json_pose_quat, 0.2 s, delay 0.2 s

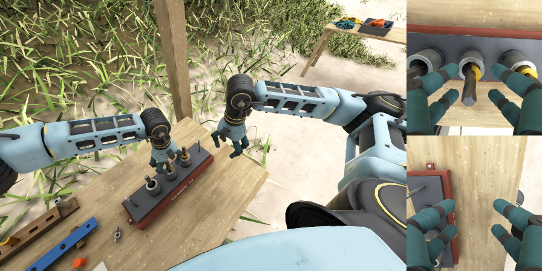R 374 -220 250, 0 0 -100, -91 -42 0, 44, tips 19 -30 131, 19 31 131, -19 31 131, -19 -30 131. L 435 -7 169, 2 2 -100, 46 -89 -1, 36, tips 19 27 131, 19 -26 131, -19 -28 131, -19 27 131. Base. Camera 126 -30 675, 59 -23 -77, -36 -93 0
{"right": {"position": [0.374, -0.220, 0.250], "rotation": [0.000, -0.844, 0.537, 0.000], "gripper": 0.044, "thumb": [0.019, -0.030, 0.131], "index": [0.019, 0.031, 0.131], "middle": [-0.019, 0.031, 0.131], "ring": [-0.019, -0.030, 0.131]}, "left": {"position": [0.435, -0.007, 0.169], "rotation": [0.006, -0.971, -0.238, -0.011], "gripper": 0.036, "thumb": [0.019, 0.027, 0.131], "index": [0.019, -0.026, 0.131], "middle": [-0.019, -0.028, 0.131], "ring": [-0.019, 0.027, 0.131]}, "base": [0.000, 0.000, 0.000]}

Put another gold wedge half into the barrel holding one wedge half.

{"right": {"position": [0.373, -0.220, 0.250], "rotation": [0.000, -0.844, 0.537, -0.001], "index": [0.019, 0.030, 0.131], "middle": [-0.019, 0.032, 0.131], "ring": [-0.019, -0.031, 0.131]}, "left": {"position": [0.431, 0.064, 0.232], "rotation": [0.007, -0.926, -0.377, -0.009], "gripper": 0.037, "thumb": [0.019, 0.027, 0.130], "index": [0.019, -0.027, 0.131], "middle": [-0.019, -0.027, 0.131], "ring": [-0.019, 0.026, 0.131]}}
